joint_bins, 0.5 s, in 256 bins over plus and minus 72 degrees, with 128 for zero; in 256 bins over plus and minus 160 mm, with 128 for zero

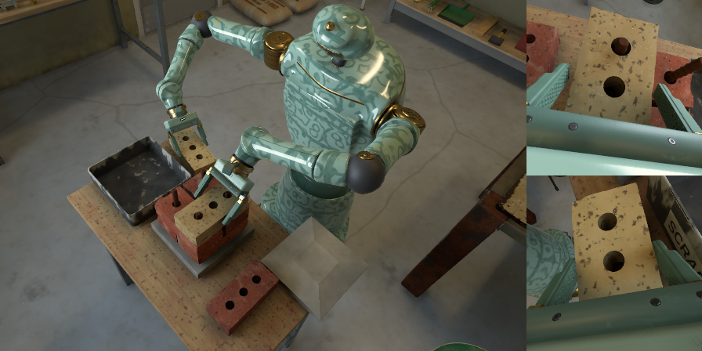R joints 98 81 -107 108 -63 54 -95, 465 -297 774, 13 71 -70, 98 -18 0, 92. L joints 124 13 -109 100 -148 86 72, 634 15 920, 72 0 -70, 0 -100 0, 107. Torso joints 183. Base. Camera 981 447 1762, -49 -39 -78, -70 71 9

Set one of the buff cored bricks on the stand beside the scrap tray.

126 127 128 127 129 126 127 246 127 127 128 127 128 128 128 156 128 128 128 128
